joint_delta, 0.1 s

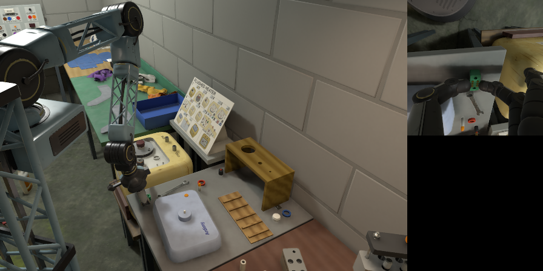R joints 5 82 -14 134 -8 -52 -36, 390 -201 19, 27 -12 -96, 79 60 14, 14, tips 0 -20 158, 30 109 169, 0 17 160, -30 110 169. Torso joints 822. Camera -456 -644 878, 83 19 -52, 23 -97 0

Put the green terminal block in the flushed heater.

R500501501500500499500486t500505498i500492505m500490495r500496502
